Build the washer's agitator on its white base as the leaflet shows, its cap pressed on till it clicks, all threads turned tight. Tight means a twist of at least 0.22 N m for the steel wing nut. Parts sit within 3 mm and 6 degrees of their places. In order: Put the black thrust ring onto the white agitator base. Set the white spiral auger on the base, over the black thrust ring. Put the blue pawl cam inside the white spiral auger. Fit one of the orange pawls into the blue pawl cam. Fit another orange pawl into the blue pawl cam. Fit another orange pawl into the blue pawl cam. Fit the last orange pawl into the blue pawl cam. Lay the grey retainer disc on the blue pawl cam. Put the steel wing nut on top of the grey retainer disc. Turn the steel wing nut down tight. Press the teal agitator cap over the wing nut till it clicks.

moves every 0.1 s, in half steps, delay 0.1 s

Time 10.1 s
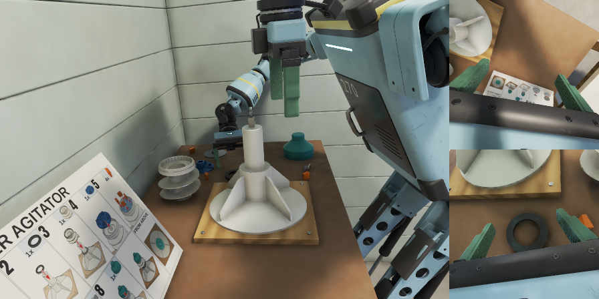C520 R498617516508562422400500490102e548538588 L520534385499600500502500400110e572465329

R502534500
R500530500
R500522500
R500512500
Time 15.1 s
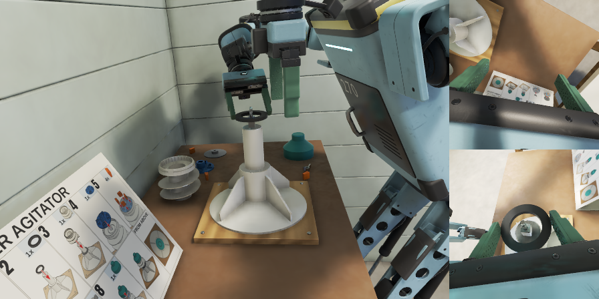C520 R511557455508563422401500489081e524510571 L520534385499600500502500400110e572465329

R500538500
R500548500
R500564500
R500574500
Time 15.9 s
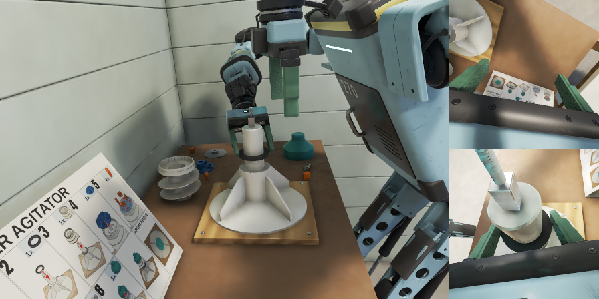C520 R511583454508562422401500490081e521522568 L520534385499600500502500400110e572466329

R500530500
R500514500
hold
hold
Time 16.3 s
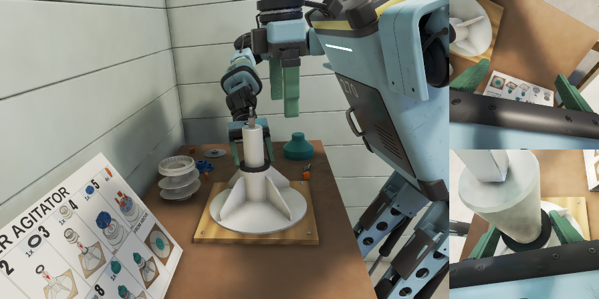C520 R510590454508562422401500490081e521526567 L520534385499600500502500400110e572465329

R500500500
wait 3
R500500500500500500517
hold
hold
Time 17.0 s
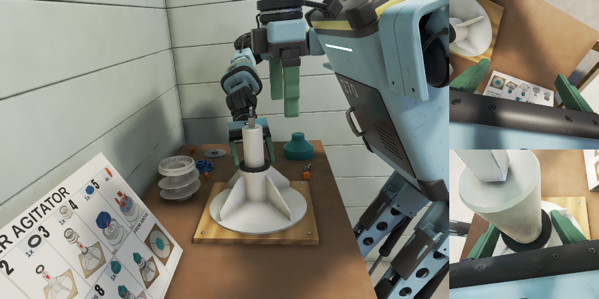C520 R511590454508562422401500490092e521526567 L520534385499600500502500400110e572465329

hold
R498498506
R497496524
R496492542
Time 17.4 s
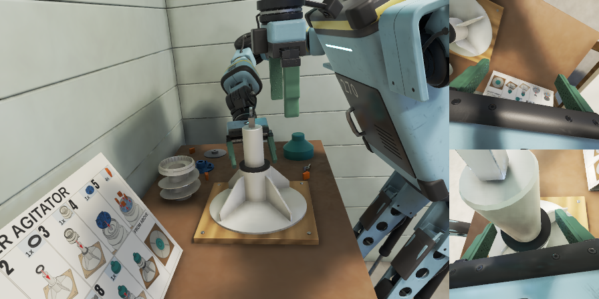C520 R510590455508562422401500490098e521526567 L520534385499600500502500400110e572465329

R493488554
R491488559504498500500
R485490559510496501500
R475492553516494503500
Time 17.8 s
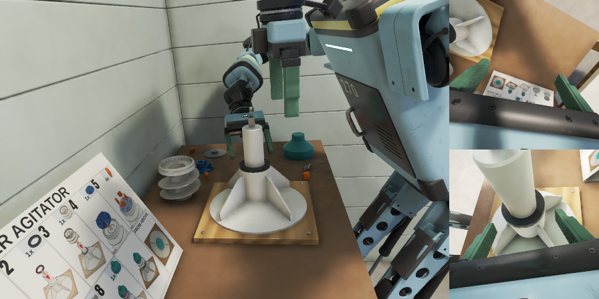C520 R509587467508564423401500489098e529527576 L520534386499600500502500400110e572465329

R458500546526490505500e494466498
R448504539532488504460
R440506533534488506460
R438506531534488508460
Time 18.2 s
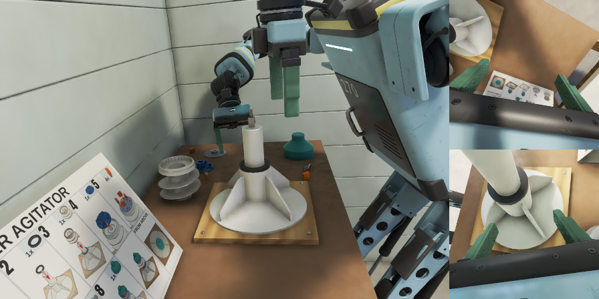C520 R500587477511578438402500482085e529521577 L520534385499600500502500400110e572465329

R436506531534488508460
R435504529532488508466
R435504529533488510500e468468454
R435504529535488512500
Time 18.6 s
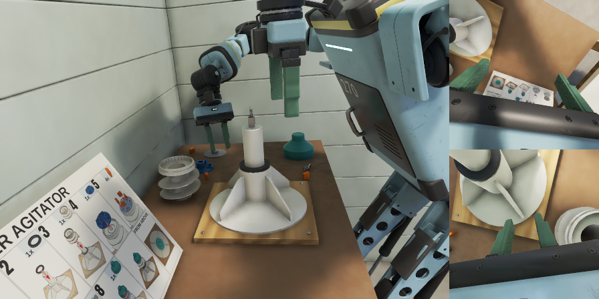C520 R486588484511591460404500473030e522516568 L520534385499600499502499400110e572465329

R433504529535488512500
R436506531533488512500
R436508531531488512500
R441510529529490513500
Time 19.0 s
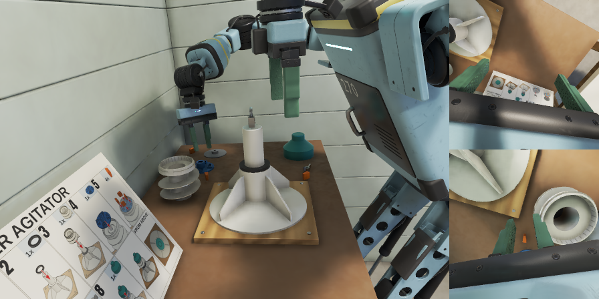C520 R472589492506599484407500464030e515510558 L520534385499600499502499400110e572465329

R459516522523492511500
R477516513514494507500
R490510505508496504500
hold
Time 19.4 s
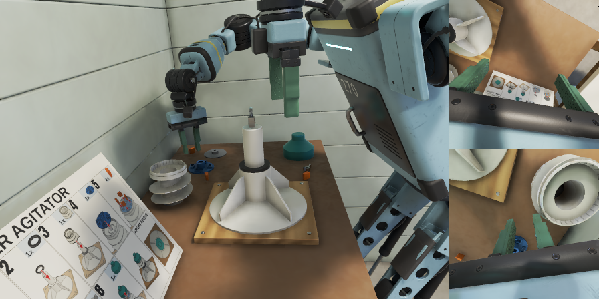C520 R465592496501600499409500459030e512510551 L520534385499600499502500400110e572465329

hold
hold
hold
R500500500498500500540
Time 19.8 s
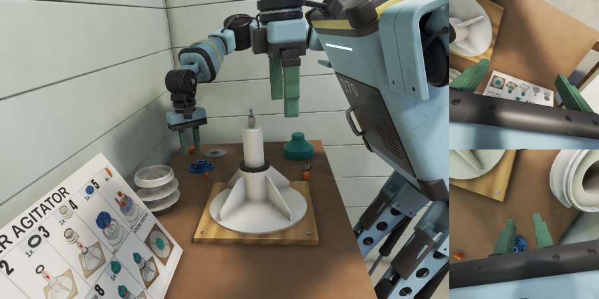C520 R465592496500600500409500459030e511510550 L520534385499600500502500400110e572465329

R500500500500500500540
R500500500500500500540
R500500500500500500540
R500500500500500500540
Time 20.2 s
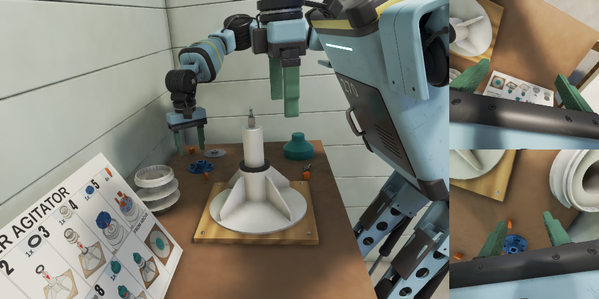C520 R464592496500600500409500459068e511510550 L520534385499600500502500400110e572465329

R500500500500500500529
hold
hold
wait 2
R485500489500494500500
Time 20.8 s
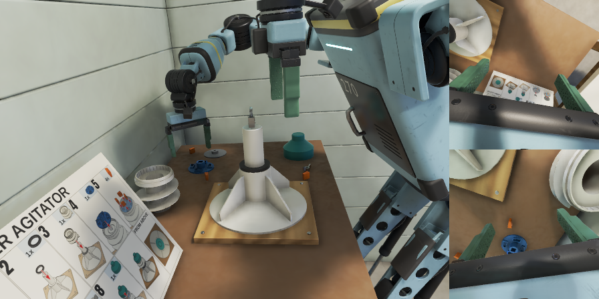C520 R464592496500600500409500459104e511510550 L520534385499600500502500400110e572465329

R467498474500484500500
R446496455500474500500e479510439
R431496445500470502460e474518419
R439500451500472502460e480520425
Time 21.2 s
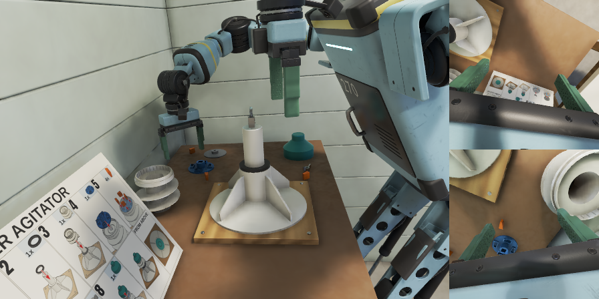C520 R458591491500600500414500449104e508511543 L520534386499600499502499400110e572465329

R460504468500480500460
R479504485500490502460
R494502494500496502461
hold
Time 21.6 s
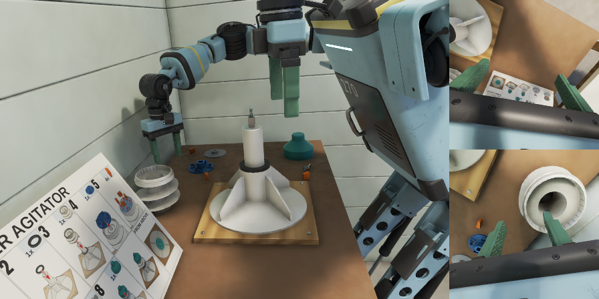C520 R448592483500600500422500437054e505515530 L520534385499600500502500400110e572465329

R500500500
hold
hold
R500514502
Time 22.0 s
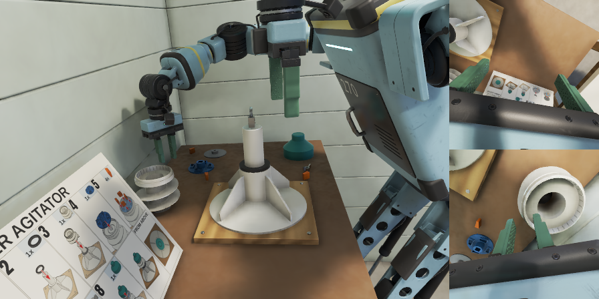C520 R448592483500600500423500436030e505515530 L520534385499600500502500400110e572465329

R500528502
R500532500
R500528500
R500526500
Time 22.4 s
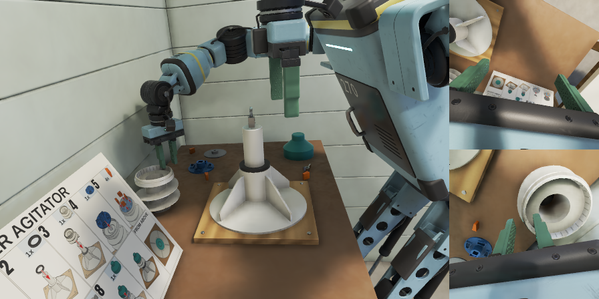C520 R448597483500600500423500436030e505518530 L520534385499600500502500400110e572465329

R500522500
R500512500
hold
hold
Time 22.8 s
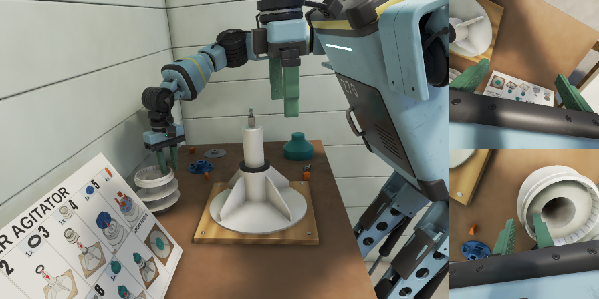C520 R448601483500600500423500436030e504521529 L520534385499600500502500400110e572465329

R500500500500500500470
hold
hold
hold
hold
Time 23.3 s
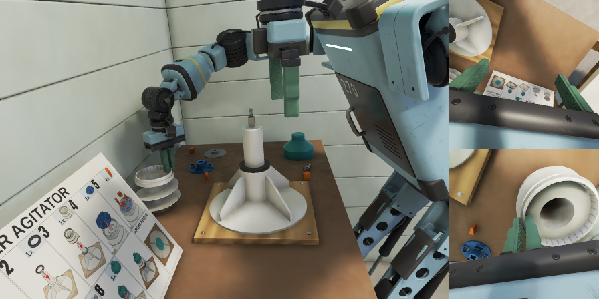C520 R448601483500600500423500436007e504521529 L520534385499600500502500400110e572465329

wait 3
R500478500500498500500
R500452500500492500500
R502420500498482500500
R506398500498472500500
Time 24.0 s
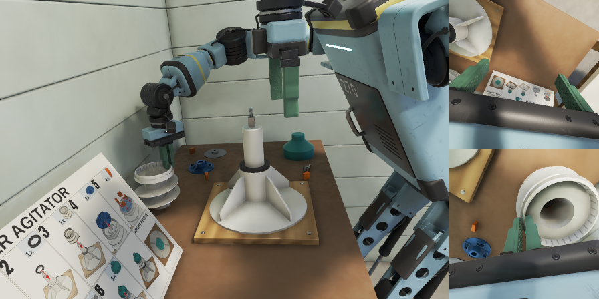C520 R448596483500600500425500434007e505518530 L520534385499600500502500400110e572465329

R512388497500466500500
R516388495500464500500
R524392493500466500500e513438513
R530394492500466500500e515440515
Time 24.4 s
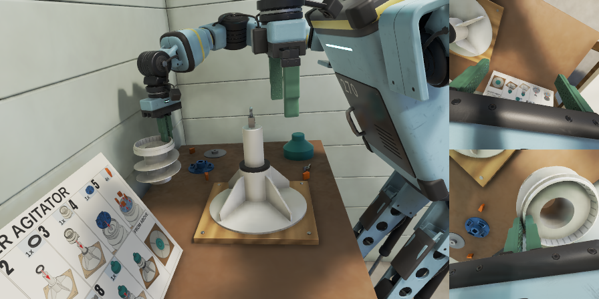C520 R450574483500600500442500418007e506506534 L520534385499600500502500400110e572465329

R536396492500466500500e519442515
R542396492498466500500
R550402489498466500500
R555404487498466500500
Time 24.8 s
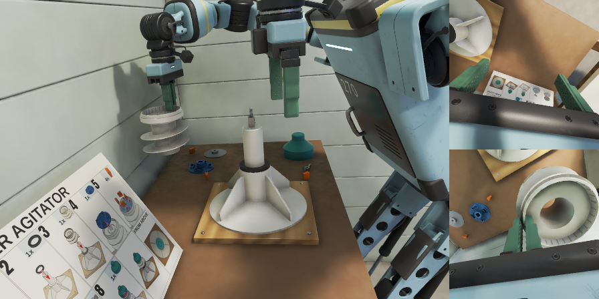C520 R458551481501600500465500406007e510494537 L520534385500600500502500400110e572465329

R563410485500466500500
R567414485500466500500
R575422482500466500500e525458513
R583430482500466500500e527458511
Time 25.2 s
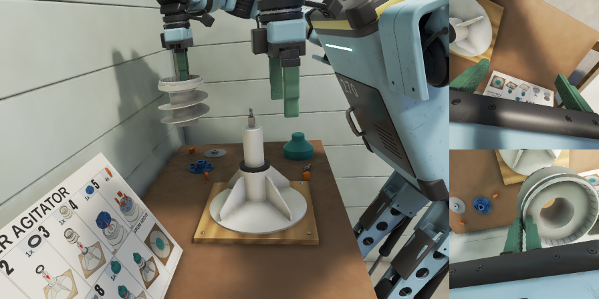C520 R471532478500600500491500400007e515485540 L520534385499600500502500400110e572465329

R591442479498466500500e525464511
R597454477498466498500e521474511
R597474477500468498500e514482509
R593498479500470498500e508490508
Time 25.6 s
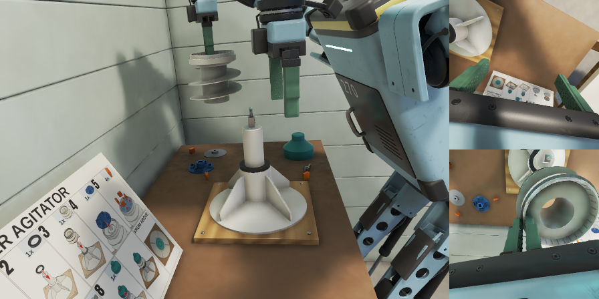C520 R491519473500600500516500401007e520477543 L520534385499600500502500400110e572466329

R567520485498476498500e502500508
R538532490498482498500
R514524497
hold
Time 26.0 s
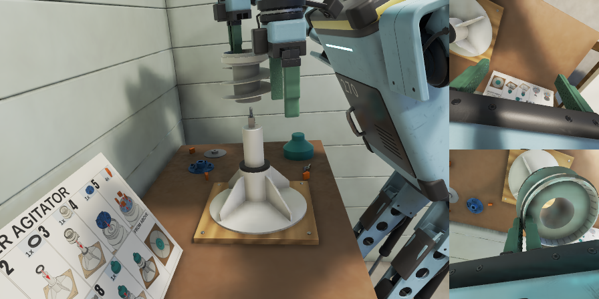C520 R505522469500600500535500406007e521476544 L520534385499600500502500400110e572465329

hold
hold
R500518498
R502538498498500500500
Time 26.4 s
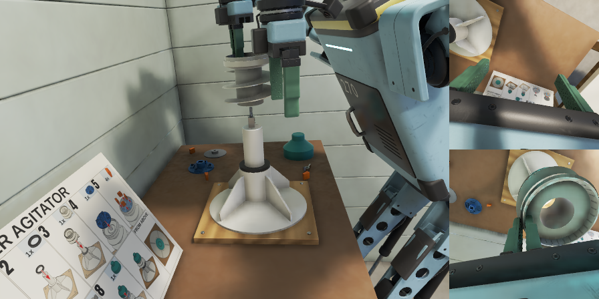C520 R506523469500600500536500407007e521477544 L520534385499600500502500400110e572465329

R502552500
R500556500
R500550500e492518504
R502544500e494512502
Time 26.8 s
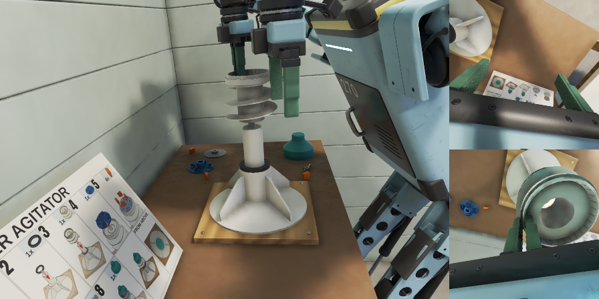C520 R506535469500600500536500407007e518481545 L520534385499600500502500400110e572465329

R502544500
R500552500
R500568500
R500576500e486532499
